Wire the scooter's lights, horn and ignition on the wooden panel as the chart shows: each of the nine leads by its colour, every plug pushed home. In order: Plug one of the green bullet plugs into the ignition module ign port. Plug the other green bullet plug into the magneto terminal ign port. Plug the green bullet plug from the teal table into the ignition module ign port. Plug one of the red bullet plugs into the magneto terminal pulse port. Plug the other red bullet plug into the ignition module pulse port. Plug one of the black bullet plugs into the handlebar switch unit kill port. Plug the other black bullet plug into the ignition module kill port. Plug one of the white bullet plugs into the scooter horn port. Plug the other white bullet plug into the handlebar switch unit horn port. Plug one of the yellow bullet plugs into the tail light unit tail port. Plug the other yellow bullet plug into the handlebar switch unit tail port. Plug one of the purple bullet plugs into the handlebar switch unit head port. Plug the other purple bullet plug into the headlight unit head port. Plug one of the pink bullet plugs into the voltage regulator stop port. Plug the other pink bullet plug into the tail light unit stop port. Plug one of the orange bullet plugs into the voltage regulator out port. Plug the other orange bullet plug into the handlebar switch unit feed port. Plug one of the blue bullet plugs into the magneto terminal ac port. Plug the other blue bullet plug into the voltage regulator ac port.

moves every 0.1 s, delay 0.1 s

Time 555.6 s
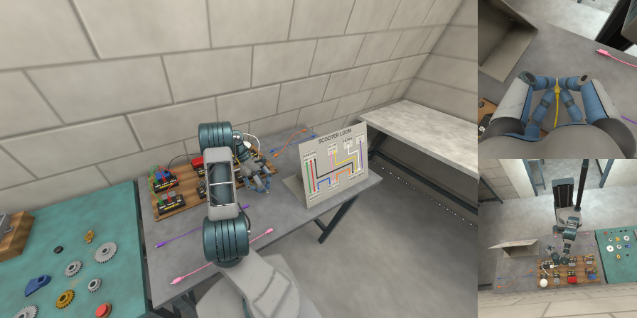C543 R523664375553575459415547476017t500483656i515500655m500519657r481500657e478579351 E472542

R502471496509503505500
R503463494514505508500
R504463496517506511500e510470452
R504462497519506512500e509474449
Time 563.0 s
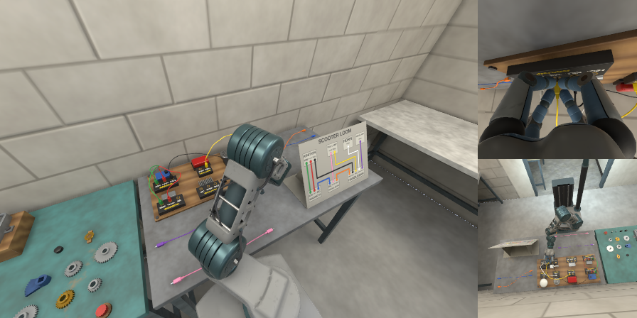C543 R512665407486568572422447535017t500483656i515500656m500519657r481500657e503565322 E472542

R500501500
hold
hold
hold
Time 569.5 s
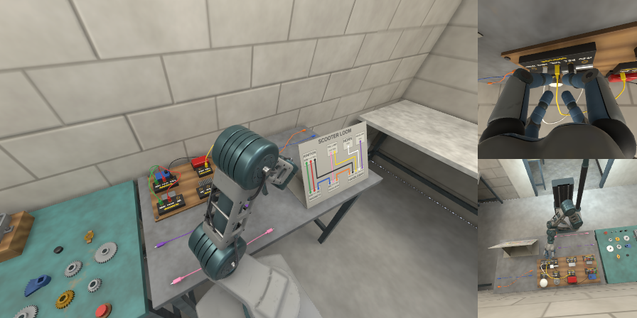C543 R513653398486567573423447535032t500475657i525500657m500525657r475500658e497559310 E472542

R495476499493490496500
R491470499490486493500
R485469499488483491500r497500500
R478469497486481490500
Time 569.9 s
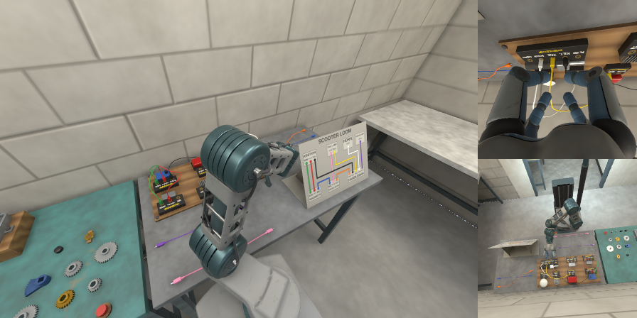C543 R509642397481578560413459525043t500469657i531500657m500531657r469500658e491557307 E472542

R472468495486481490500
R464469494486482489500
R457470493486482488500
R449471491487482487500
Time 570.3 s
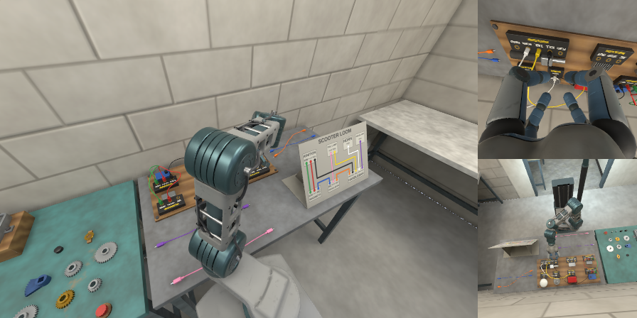C543 R495630393481591537403477507043t500469657i531500657m500531657r468500658e485556304 E472542

R444473490487483487500
R440477488487484487500
R440482489488485487500
R447490490489487490500
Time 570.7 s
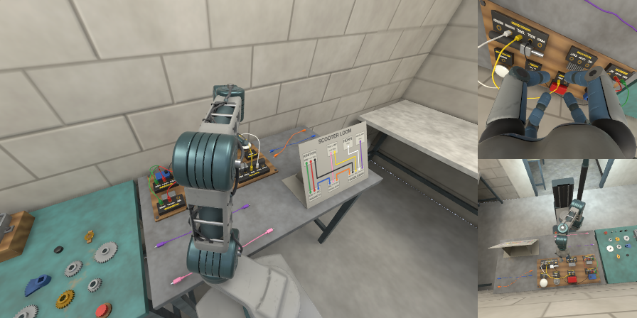C543 R472620388493598517401495487044t500469657i531500657m500531657r468500658e479557306 E472542

R457496492491489492500
R464500494492491493500
R469505494492491495500
R477511495492492497500
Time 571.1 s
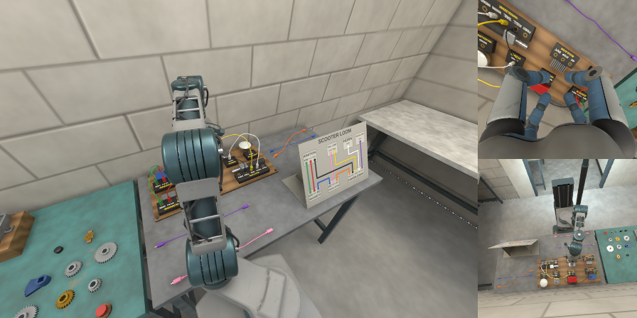C543 R456619385501600504404502473044t500469657i531500657m500531657r468500658e471559313 E472542

R490510498494495498500
R497504500
hold
hold
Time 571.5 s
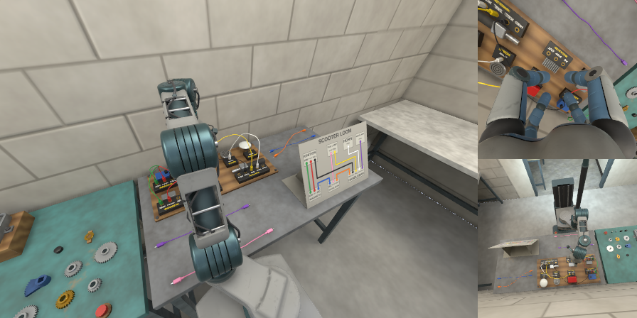C543 R453622384503600499405503468044t500469657i531500657m500531657r468500658e470560317 E472542

hold
B499500502
B498500508
B497500516
B495500524
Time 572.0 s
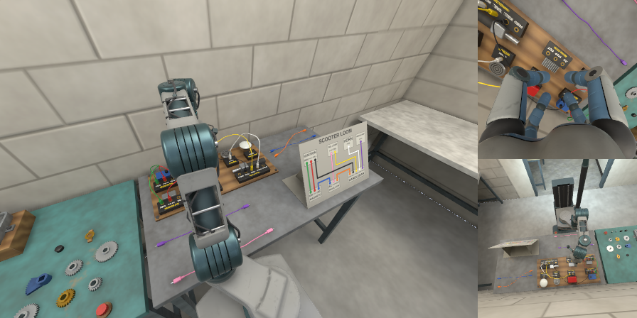C543 R453622384503600499405502468044t500469657i531500657m500531657r468500658e469560316 E472542

R499501499 B493500531
B491500538
B490500544
B489499550
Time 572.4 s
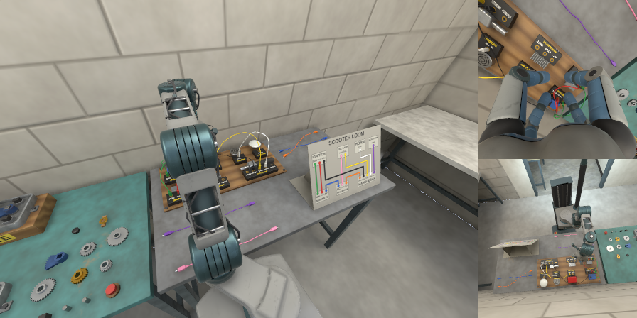C543 R453622384503600499405503468044t500469657i531500657m500531657r468500658e469560315 E472542

B487499556
R499499499 B486499561
B485499566
B484499570
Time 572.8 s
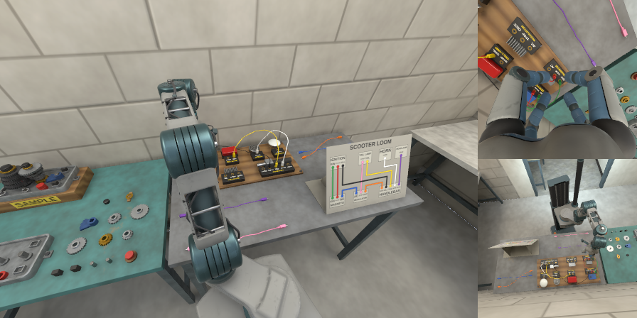C543 R453622384503600499405502468044t500469657i531500657m500531657r468500658e468560314 E472542

B483499574
B482499577
R500500500 B482499580
B481498582
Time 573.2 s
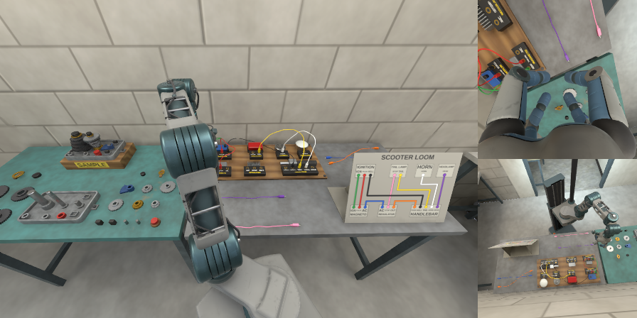C543 R453622384503600499405503468044t500469657i531500657m500531657r468500658e468560314 E472542

B481498583
R500500499500499500500 B481498583
B481498582
B481498582
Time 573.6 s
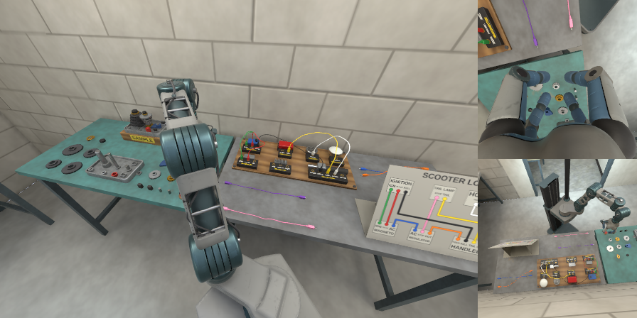C543 R453622384503600499405503468044t500469657i531500657m500531657r468500658e468560314 E472542

B481498580
B482498578
B483498575
B483499572
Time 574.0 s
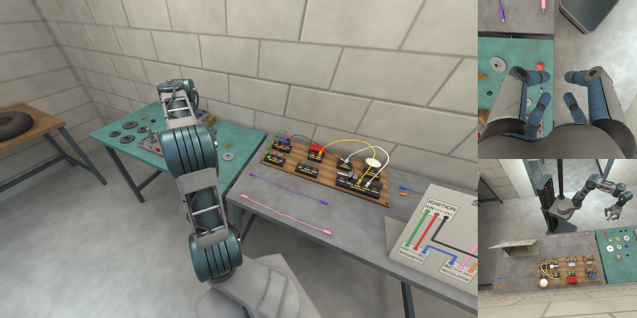C543 R453622384503600499405503468044t500469657i531500657m500531657r468500658e468560314 E472542

B484499568
B485499564
B487499560
B488499554
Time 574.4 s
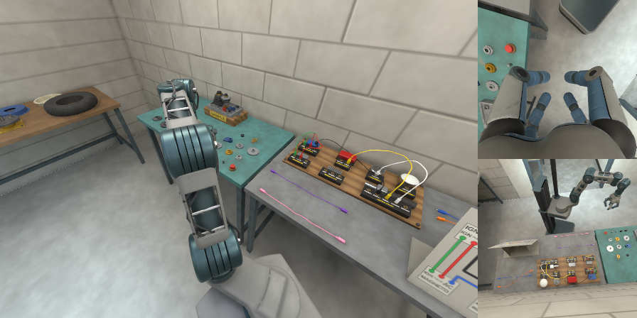C543 R453622384503600499405503468044t500469657i531500657m500531657r468500658e469560315 E472542

R501500501 B489499548
B490499542
B492499535
B494499528
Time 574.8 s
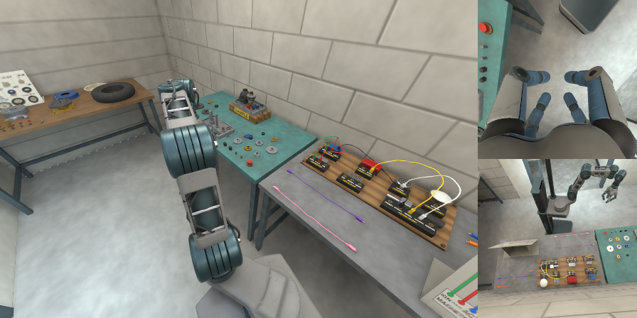C543 R453622384503600499405503468044t500469657i531500657m500531657r468500658e469560316 E472542

R501500501500501500500 B496499521
B497499514
R501499501
B496499502
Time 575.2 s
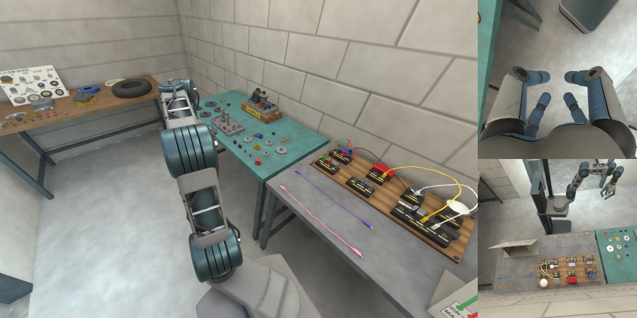C543 R453622384503600499405503468044t500469657i531500657m500531657r468500658e470560317 E472542

B489499500
B479499499
R501499498500500500500 B469500496
B460500493
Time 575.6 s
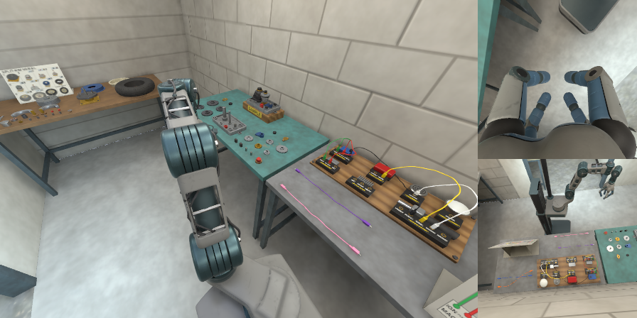C543 R453622384503600499405503468044t500469657i531500657m500531657r468500658e471560315 E472542

B453500494
B446500495
B440500495
B436501495
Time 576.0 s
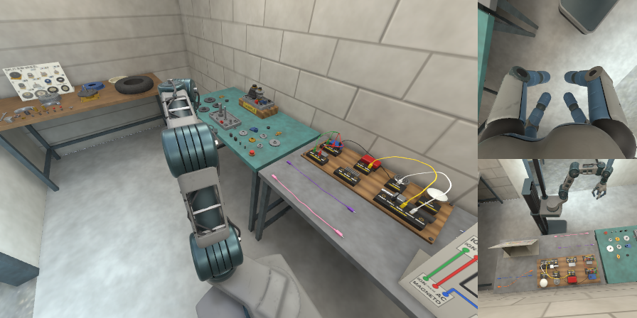C543 R453622384503600498405503468044t500469657i531500657m500531657r468500658e472560314 E472542

B433501495
B431501496
B432501497
B433501497
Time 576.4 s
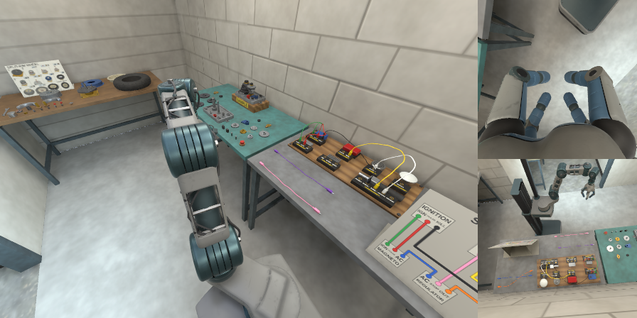C543 R453622384503600498405503468044t500469657i531500657m500531657r468500658e472560314 E472542

B436501498
B441501499
B446501500
B453501500
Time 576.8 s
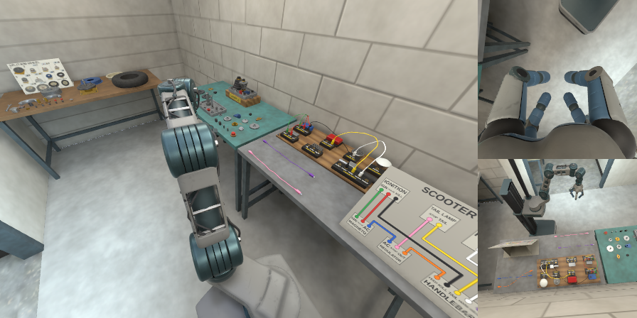C543 R453622384503600499405503468044t500469657i531500657m500531657r468500658e471560315 E472542

B461501501
B470501502
B479501502
B489501502
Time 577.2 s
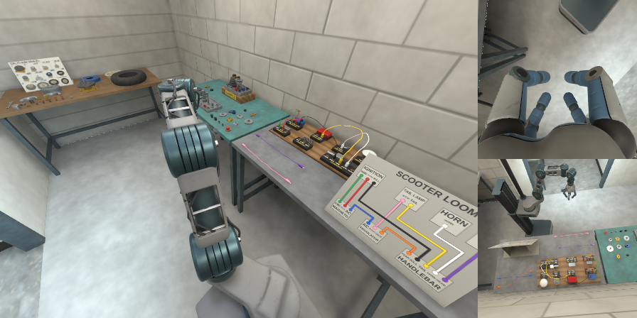C543 R453622384503600499405503468044t500469657i531500657m500531657r468500658e470560316 E472542

B497501500
B502501495
B505501487
B507501477
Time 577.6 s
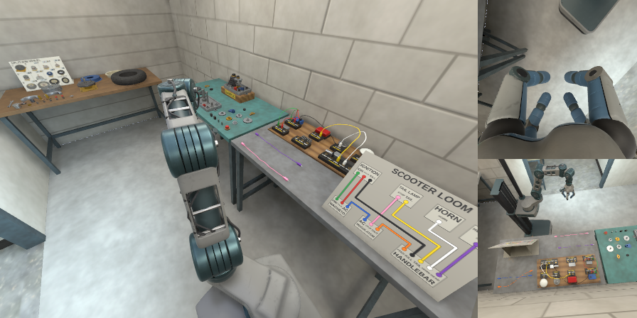C543 R453622384503600499405503468044t500469657i531500657m500531657r468500658e470560318 E472542

B508501469
B510500462
B513500457
R501500501 B515500451
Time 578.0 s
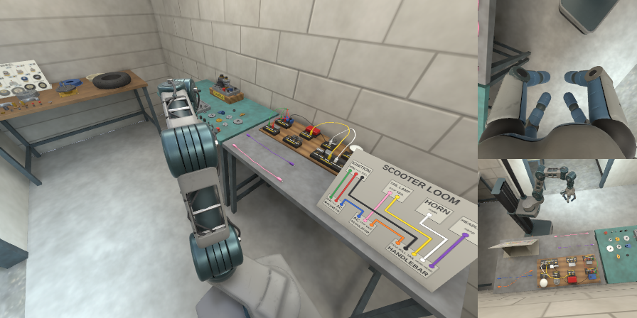C543 R453622384503600499405503468044t500469657i531500657m500531657r468500658e470560319 E472542

B516500445
B518500438
B520499432
R500500501 B521499426
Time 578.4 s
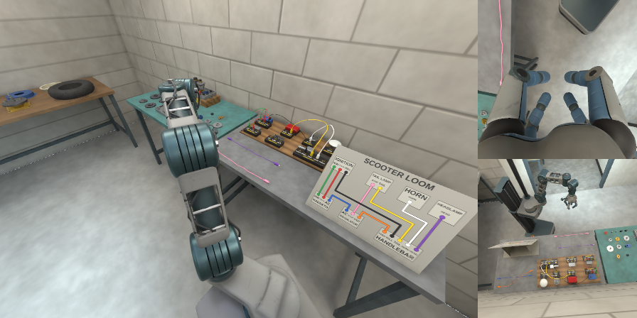C543 R453622384503600499405503468044t500469657i531500657m500531657r468500658e471560320 E472542

B522499423
B523499420
B524498416
B525498412
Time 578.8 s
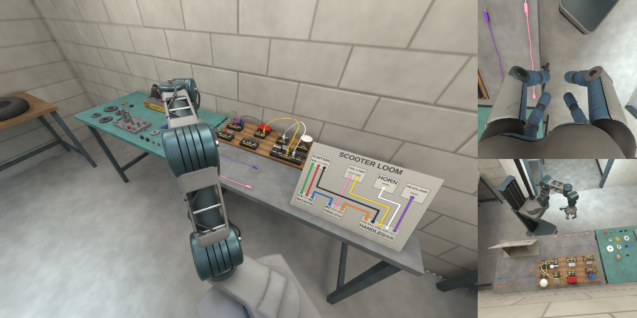C543 R454622385503600498405503468044t500469657i531500657m500531657r468500658e471560320 E472542

R501500501 B526498412
B526498412
B526498411
B525498411
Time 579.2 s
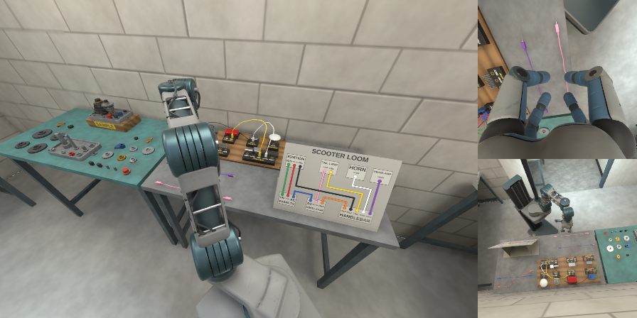C543 R454622385503600498405503468044t500469657i531500657m500531657r468500658e472560320 E472542

B525498413
B525498415
B524498417
B523498420
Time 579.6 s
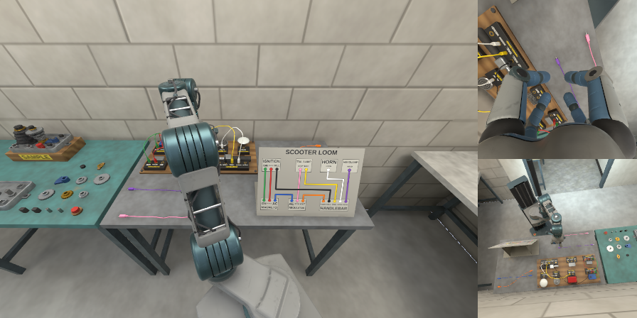C543 R454622385503600498405503468044t500469657i531500657m500531657r468500658e471560320 E472542

B522498425
B521498430
B520498435
B519498440
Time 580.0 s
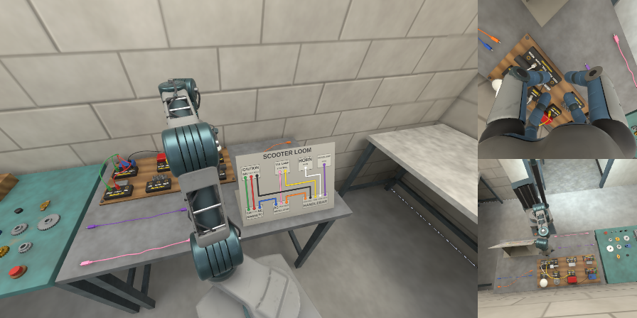C543 R454622385503600498405503468044t500469657i531500657m500531657r468500658e471560319 E472542

B517498446
R499500499 B514498453
B512499461
B510499468
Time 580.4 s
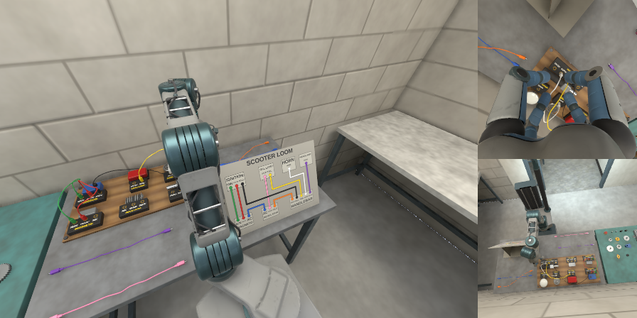C543 R453622384503600498405503468044t500469657i531500657m500531657r468500658e470560318 E472542

B509499473
B507499479
B504499487
R499500499 B501499495
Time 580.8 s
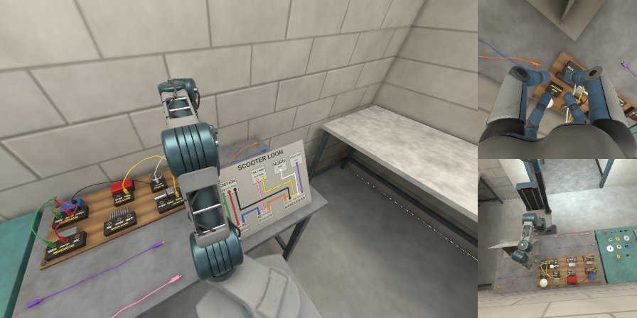C543 R453622384503600498405503468044t500469657i531500657m500531657r468500658e470560317 E472542

hold
hold
hold
B500500500 E506503
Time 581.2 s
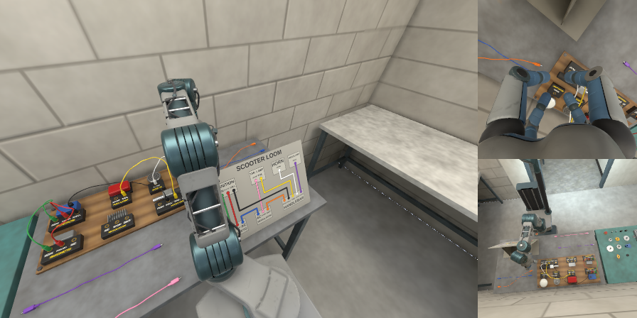C543 R453622384503600498405503468044t500469657i531500657m500531657r468500658e470560317 E472542

E527513
E558527
E586540
E598546
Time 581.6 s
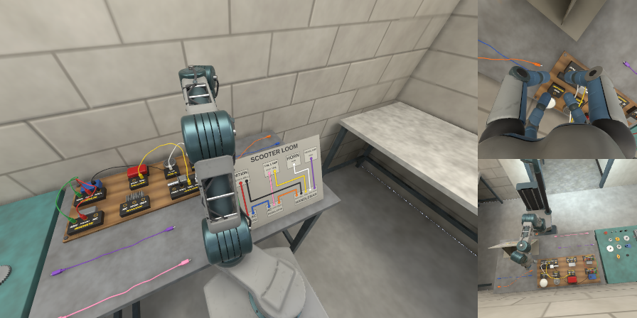C548 R484620390503600498401503488044t500469657i531500657m500531657r468500658e488558321 E484548

E588541
E559528
hold
hold
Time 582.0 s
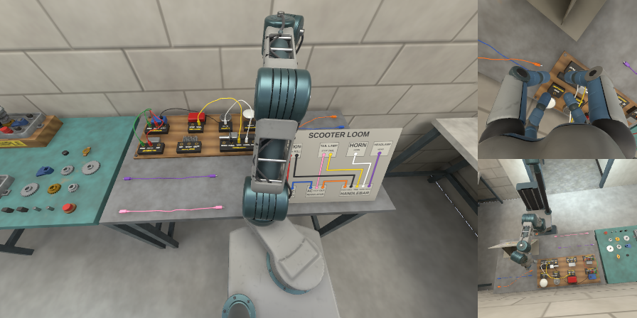C556 R533617387502600497402503518044t500469657i531500657m500531657r468500658e516555319 E501556

hold
hold
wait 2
R493495496502494497500
R484492491505488494500
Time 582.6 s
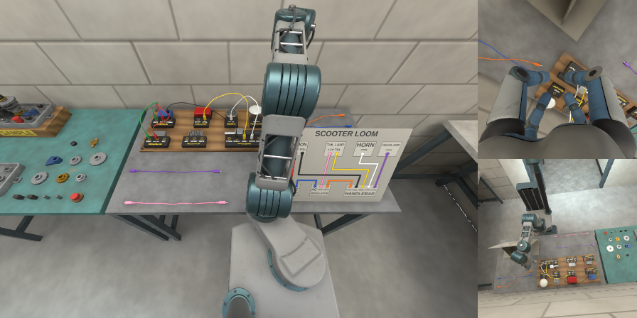C557 R535617386503600497402503519044t500469657i531500657m500531657r468500658e516554318 E502556

R470496480506484492500
R456505472505482490500
R448513468504482489500
R446518467501484490500
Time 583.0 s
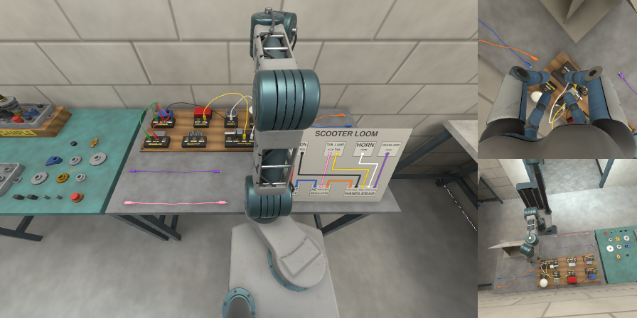C557 R521617378514599507401515495044t500469657i531500657m500531657r468500658e508551301 E502556

R447522468498486491500
R447525469496486491500
R448528470495487491500
R450529470493488490500
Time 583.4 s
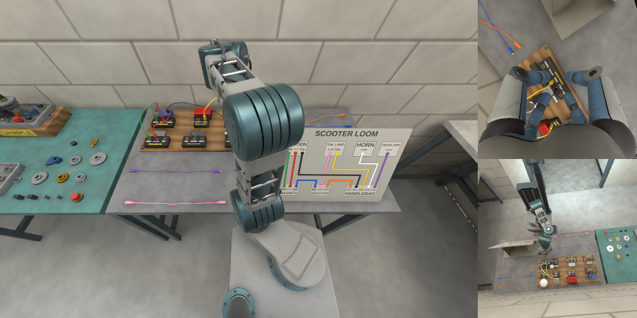C557 R499626364526596509407527474044t500469657i531500657m500531657r468500658e498551293 E502556

R451533471491487488500
R452536472490486486500
R456538475489486484500
R462539478488487483500
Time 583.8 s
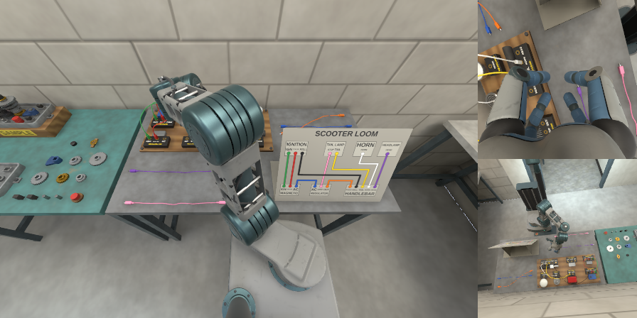C557 R479640352542591504421539453044t500469657i531500657m500531657r468500658e479556299 E502556

R470539483488487483500
R478537488490488484500
R487531493492491488500
R494525496495494492500
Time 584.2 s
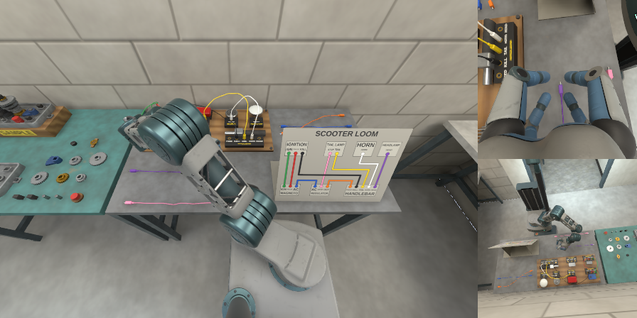C557 R468656346563578500442547433044t500469657i531500657m500531657r468500658e459571305 E502556

R499514499498497496500
R500505500
hold
hold
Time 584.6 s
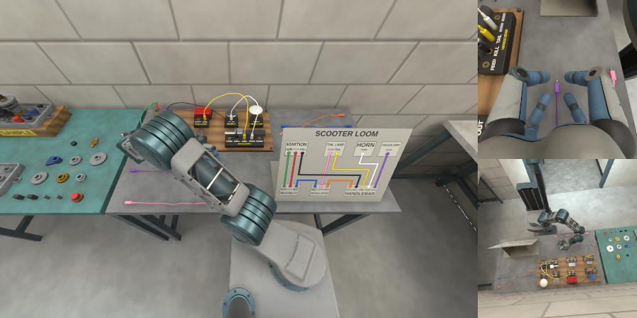C557 R467661345567574500447548430044t500469657i531500657m500531657r468500658e456574306 E502556

R502505500t500505500i496500500m500496500r506500500
R504511500
R505514500t500505500i496500500m500496500
R505514500t500501500r503500499
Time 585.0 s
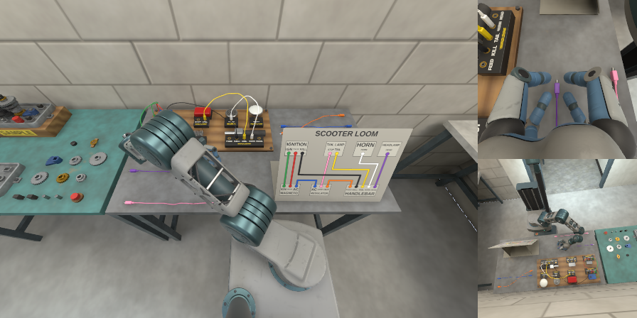C557 R468664345567574499447548430036t500473657i528500657m500528657r473500658e456575307 E502556

R503511500t500503499i495500499m500496499r505500498
R501509501t500501500i499500500m500499500r503500499
R500506500t500503499i497500499m500497499r504500499
R500503500t500499501i501500501m500501501r498500501
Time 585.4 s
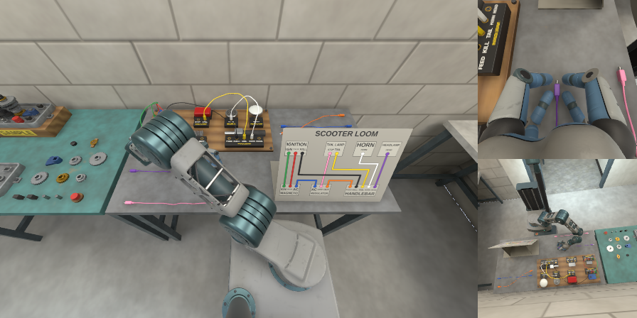C557 R469669345567574499447548430030t500475657i525500657m500524656r477500656e455575308 E502556

Rm500502502
Ri501500501m500503502
Rt500505500i490500500m500493501r502500501
hold
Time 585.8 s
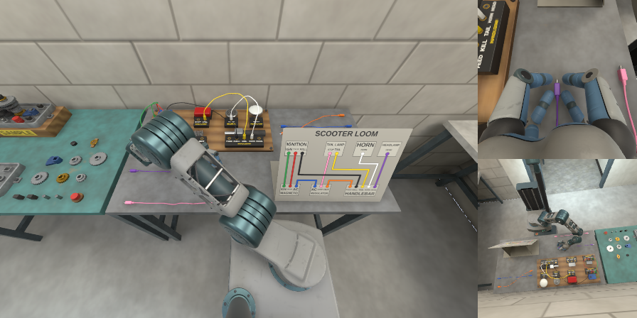C557 R469669345567574500447548430028t500475658i524500658m500522657r477500657e455575308 E502556

Rt500506500i495500500m500497501r503500501
Rt500505500i496500500m500501500r498500501
Rt500501499i499500499m500498499r501500500
Rt500502498i495500497m500494497r504500498
